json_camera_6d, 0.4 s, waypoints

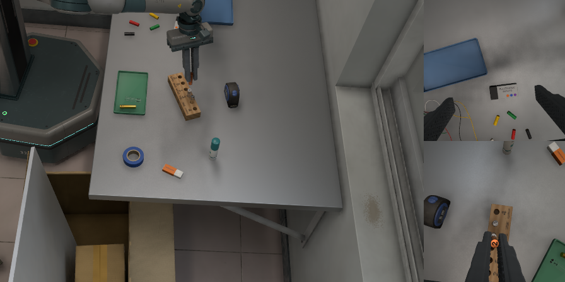R -64 -200 1815, 0 74 68, -92 26 -29, 11. L -21 -529 1907, -11 54 83, -12 83 -55, 128. Camera 1538, 11 -54 -83
{"right": {"position": [-0.064, -0.200, 1.815], "rotation": [0.390, 0.624, -0.678, -0.921, 0.263, -0.288], "gripper": 0.011}, "left": {"position": [-0.021, -0.529, 1.907], "rotation": [0.987, 0.161, 0.026, -0.120, 0.826, -0.551], "gripper": 0.128}}

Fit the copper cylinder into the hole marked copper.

{"right": {"position": [-0.096, -0.249, 1.870], "rotation": [0.391, 0.632, -0.669, -0.920, 0.261, -0.291], "gripper": 0.000}, "left": {"position": [-0.021, -0.529, 1.907], "rotation": [0.987, 0.161, 0.025, -0.120, 0.825, -0.552], "gripper": 0.128}}
